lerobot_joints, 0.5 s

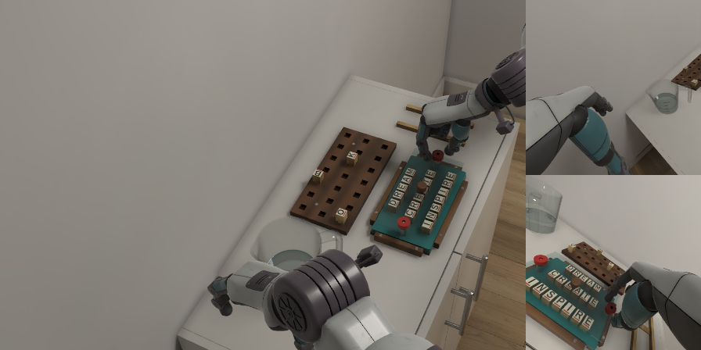R joints 129 49 -92 135 53 -75 75, 618 -50 73, 4 3 -100, 96 29 5, 6, tips 6 39 153, 38 76 155, 9 56 83. L joints 89 109 -30 115 101 -71 16, 537 570 307, 0 1 -100, -100 0 0, 119, tips 22 14 152, 30 -130 154, 6 -130 154. Torso joints 279. Camera 138 923 1242, 48 -45 -75, -76 -64 -9
{"right_j1.pos": 128.6, "right_j2.pos": 49.0, "right_j3.pos": -92.2, "right_j4.pos": 135.3, "right_j5.pos": 52.8, "right_j6.pos": -75.1, "right_j7.pos": 75.3, "right_grip.pos": 5, "right_thumb_x.pos": 6.1, "right_thumb_y.pos": 39.1, "right_thumb_z.pos": 153.4, "right_index_x.pos": 38.2, "right_index_y.pos": 76.0, "right_index_z.pos": 155.3, "right_middle_x.pos": 8.8, "right_middle_y.pos": 55.8, "right_middle_z.pos": 83.4, "left_j1.pos": 89.3, "left_j2.pos": 108.9, "left_j3.pos": -30.4, "left_j4.pos": 115.4, "left_j5.pos": 101.1, "left_j6.pos": -70.6, "left_j7.pos": 15.6, "left_grip.pos": 100, "left_thumb_x.pos": 21.5, "left_thumb_y.pos": 13.7, "left_thumb_z.pos": 151.9, "left_index_x.pos": 29.9, "left_index_y.pos": -129.7, "left_index_z.pos": 153.6, "left_middle_x.pos": 5.8, "left_middle_y.pos": -130.2, "left_middle_z.pos": 154.5, "t1.pos": 278.5}

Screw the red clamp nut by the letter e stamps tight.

{"right_j1.pos": 128.6, "right_j2.pos": 49.0, "right_j3.pos": -92.2, "right_j4.pos": 135.3, "right_j5.pos": 52.8, "right_j6.pos": -75.1, "right_j7.pos": 75.3, "right_grip.pos": 0, "right_thumb_x.pos": 15.4, "right_thumb_y.pos": 51.0, "right_thumb_z.pos": 152.8, "right_index_x.pos": 33.8, "right_index_y.pos": 63.1, "right_index_z.pos": 152.9, "right_middle_x.pos": 8.8, "right_middle_y.pos": 55.8, "right_middle_z.pos": 85.0, "left_j1.pos": 89.3, "left_j2.pos": 108.9, "left_j3.pos": -30.4, "left_j4.pos": 115.4, "left_j5.pos": 101.1, "left_j6.pos": -70.6, "left_j7.pos": 15.6, "left_grip.pos": 100, "left_thumb_x.pos": 21.5, "left_thumb_y.pos": 13.7, "left_thumb_z.pos": 151.9, "left_index_x.pos": 29.9, "left_index_y.pos": -129.7, "left_index_z.pos": 153.6, "left_middle_x.pos": 5.8, "left_middle_y.pos": -130.2, "left_middle_z.pos": 154.5, "t1.pos": 278.5}
